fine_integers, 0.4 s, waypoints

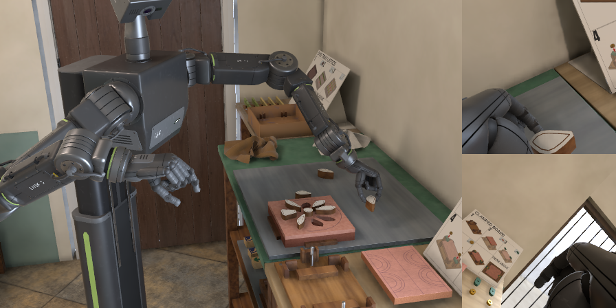R 390 -450 368, 54 20 -82, 77 28 57, 19, tips 12 17 104, 13 62 105, 5 36 62, -8 34 55, -18 33 50. L 655 182 95, 20 -32 -93, -86 -51 -1, 13, tips 12 -22 104, 12 -57 105, 6 -36 55, -8 -34 50, -18 -33 45. Base. Camera 803 -1265 811, -34 86 -38, 93 35 -3
39043,-45042,36787,15479,22233,7037,1939,1242,1706,10421,1254,6189,10532,547,3620,6190,-826,3361,5531,-1820,3302,5008,65527,18170,9461,25371,-14470,4993,1252,1245,-2173,10423,1245,-5737,10494,573,-3632,5522,-824,-3397,4982,-1755,-3288,4493,0,0,0

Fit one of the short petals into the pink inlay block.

39031,-45038,36798,15482,22228,7019,1924,1252,1688,10422,1245,6187,10532,545,3627,6206,-827,3361,5536,-1805,3311,5010,52680,17808,10217,25402,-14928,4562,0,1356,-3180,10235,1391,-4677,10217,573,-3686,5338,-821,-3495,4792,-1776,-3397,4303,-1,-8,-5
